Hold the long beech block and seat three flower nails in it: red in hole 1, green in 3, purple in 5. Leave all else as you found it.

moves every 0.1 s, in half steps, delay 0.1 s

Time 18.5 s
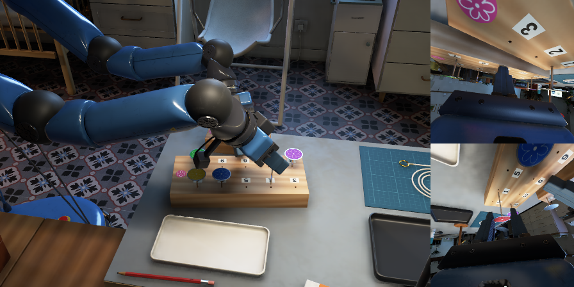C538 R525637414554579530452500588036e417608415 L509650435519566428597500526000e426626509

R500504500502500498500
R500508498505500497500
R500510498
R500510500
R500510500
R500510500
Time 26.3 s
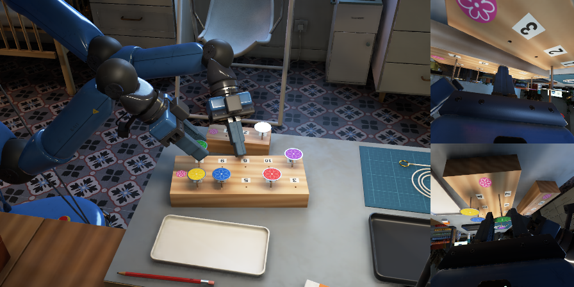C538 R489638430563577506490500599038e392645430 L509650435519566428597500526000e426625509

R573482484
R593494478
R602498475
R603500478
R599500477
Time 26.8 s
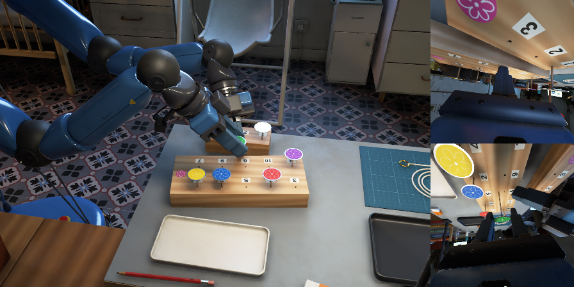C538 R514635424563578507490500599037e407629427 L509650435520566428597500526000e426625509

R587498478
R573498477
R554498477
R540496476
R532496474
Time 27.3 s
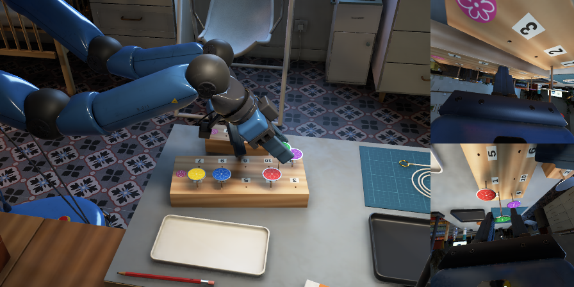C538 R532635418563577506490500599037e418610424 L509650435520566428597500526000e426625509

R530496474
R526496477
R518496482
R510500490
hold
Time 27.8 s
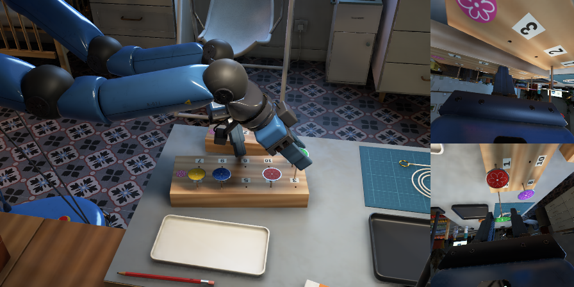C538 R537634412563577507490500599037e422597421 L509650435519566428597500526000e426625509

hold
hold
R500510500500500498500
R500520500501500494500
R500520500
R502514500
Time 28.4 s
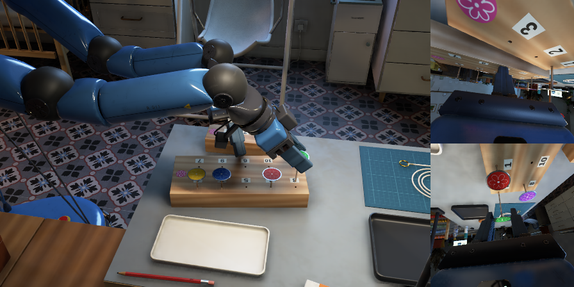C538 R537637413565576507490500600037e421602421 L509650435519566428597500526000e426625509

R502512500
R500510500
R500510500
R500510500
hold
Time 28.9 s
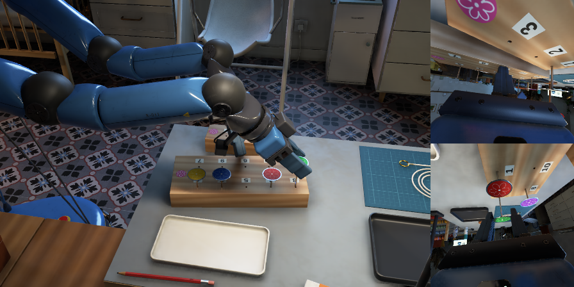C538 R538640413565575507490500599037e421602421 L509650435519566428597500526000e426625509

hold
hold
R500508500
R500518500
R500526500
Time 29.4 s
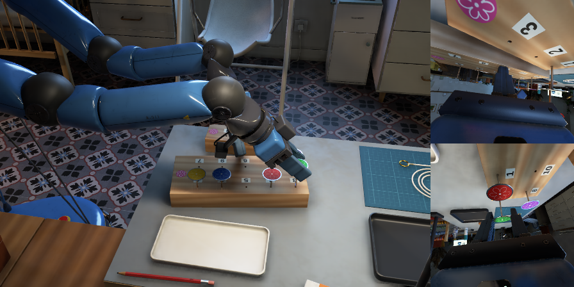C538 R538642413565576507490500599037e420602421 L509650435519566428597500526000e426625509

R502528500
R502524500
R500514500
R500508500
hold
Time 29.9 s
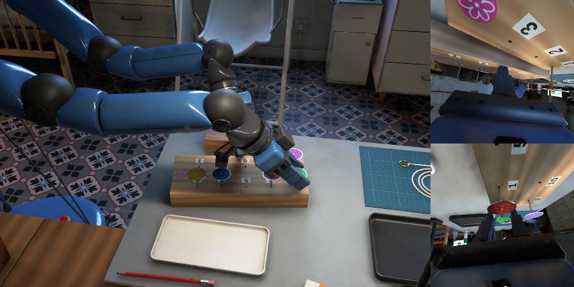C538 R538647413565575507490500599037e420603421 L509650435519566428597500526000e426625509

hold
R500506500500500500514
hold
hold
R500506500502500502500
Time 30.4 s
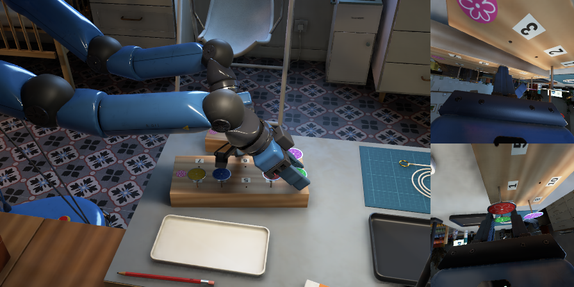C538 R538647413566575507490500600048e420603421 L509650435519566428597500526000e426625509

hold
hold
R500498500
R500490500
R500482500
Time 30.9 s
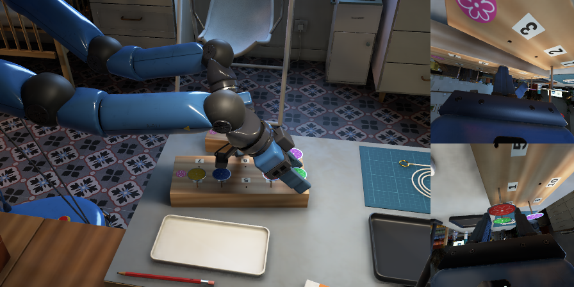C538 R538647413565576507490499599051e420603421 L509650435519566428597500526000e426625509

R500466500
R501454504
R502452527500500502500
R503462552
R503480562499500504500
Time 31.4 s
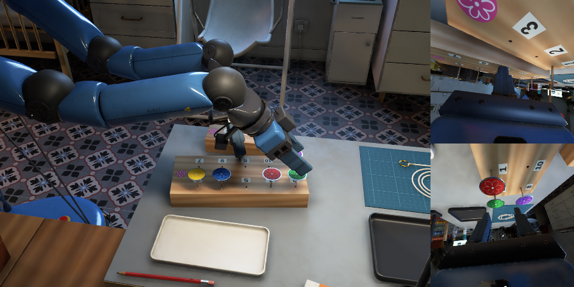C538 R538636418565576507490499599051e421601424 L509650435519566428597500526000e426625509

R502496556
R503500540500500502500
R503502523
R502500511
hold
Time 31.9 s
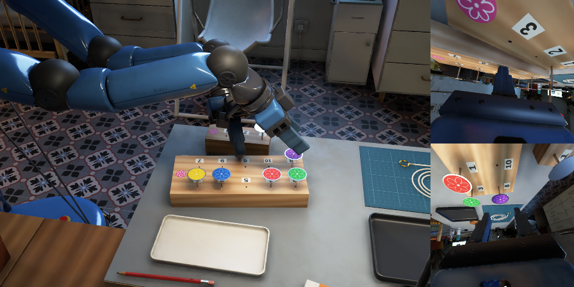C538 R538635428563577507490499600051e422600429 L509650435519566428597500526000e426625509

R500500500
hold
R500502498
R500512498
R500522500
R500538500
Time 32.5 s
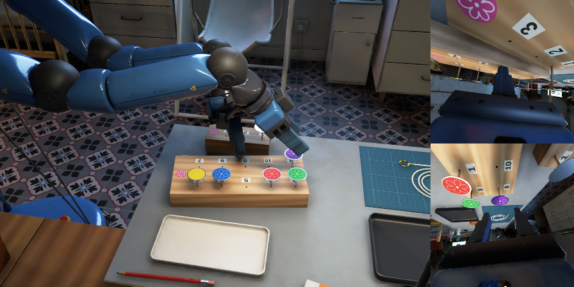C538 R538638428563577507490499600051e422601429 L509650435519566428597500526000e426625509

R500548500
R500544500
R500528500
R500512500
R500504500
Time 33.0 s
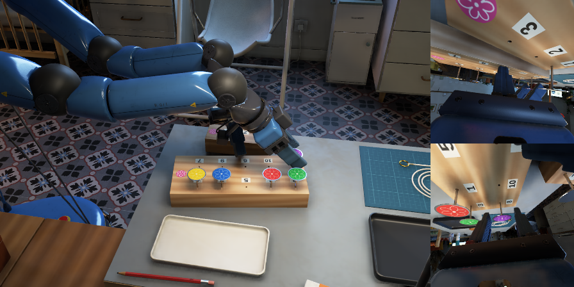C538 R538647428563577507490499600051e421602429 L509650435519566428597500526000e426625509

hold
R500500500500500500460
R500500500500500500460
R500500500500500500460
hold
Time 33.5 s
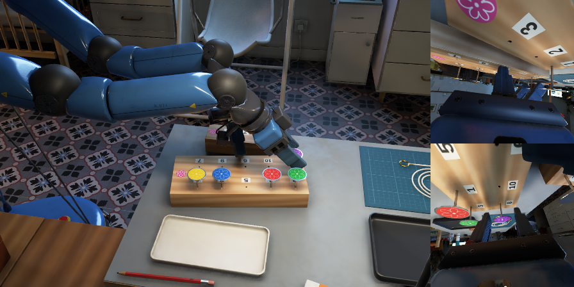C538 R538647428563577507490499600038e421603429 L509650435519566428597500526000e426625509

R500500500500500502462
hold
R500500500500500500500
hold
hold
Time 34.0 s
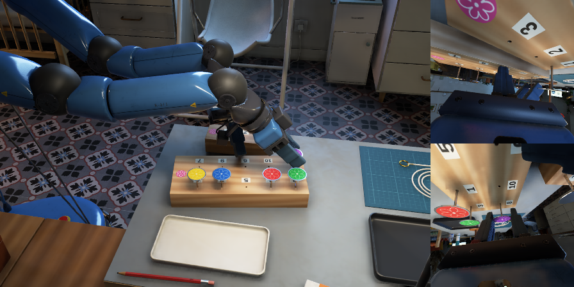C538 R538647428563577507490500600037e421602429 L509650435519566428597500526000e426625509

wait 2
R500492500
R500480500
R500464500
R498450498
R483456492500492500500
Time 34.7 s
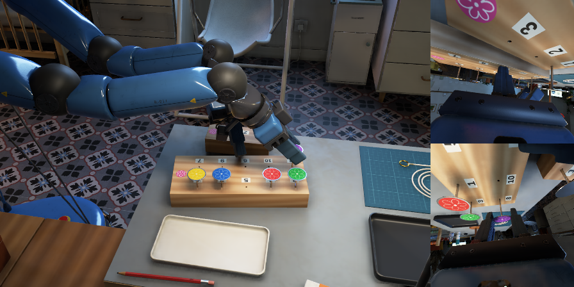C538 R538641428563577507490500600037e422602429 L509650435519566428597500526000e426625509

R465472484500484500500
R444488475500476500500
R431496470500470500500
R426502463500468500500
R431502462500468502500
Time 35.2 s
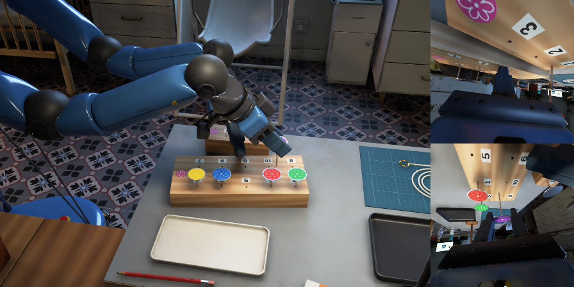C538 R524635422561577518471500596037e413618421 L509650435519566428597500526000e426625509

R442504465502470502500
R457506470502476500500
R476512480500486500500
R490514490
R497510497
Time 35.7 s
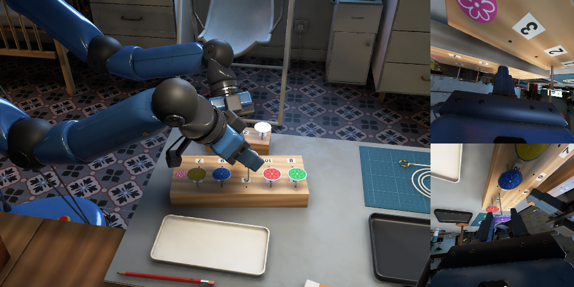C538 R512637415556577530452500588037e409623415 L509650435519566428597500526000e426625509

hold
hold
hold
R498504498
R499508496
R498510498
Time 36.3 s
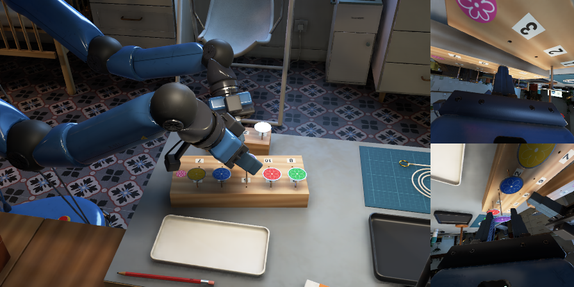C538 R512638414556577530452500588037e408624415 L509650435519566428597500526000e426625509

R500510500
R502510500
R502508500
R500506498
R500502498
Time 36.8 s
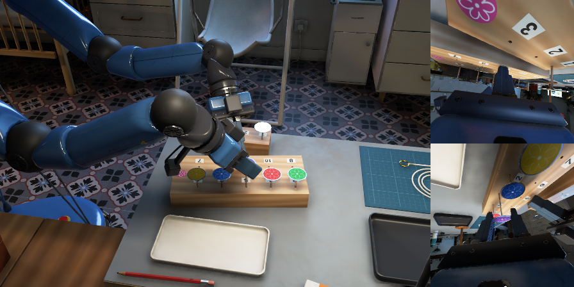C538 R512640414556577530452500588037e408625415 L509650435519566428597500526000e426625509

hold
hold
R500508498
R500518498
R500526498
R500528500
